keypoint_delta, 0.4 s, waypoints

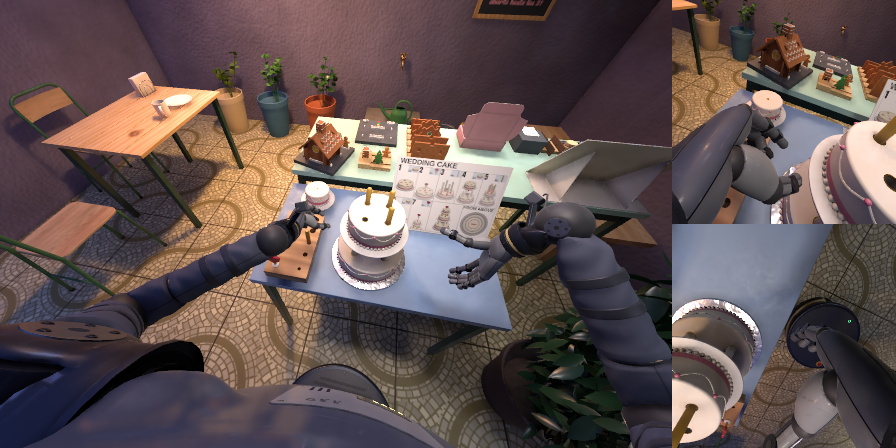R 273 481 288, -80 48 36, 40 88 -27, 96, tips 15 -28 114, 21 121 114, 4 122 116, -13 122 112, -29 118 91. L -39 538 443, 71 65 29, 38 0 -93, 21, tips 15 -22 125, 15 -72 126, 6 -44 74, -10 -41 66, -22 -39 59. Base. Head 13 52. Camera 785, 0 78 62, 100 0 0

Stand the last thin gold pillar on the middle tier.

R500500500t500500500i500499500r500500500 L403600522497502516484501520t500500500i500500500m500500500r500500499l500500500 B500500500
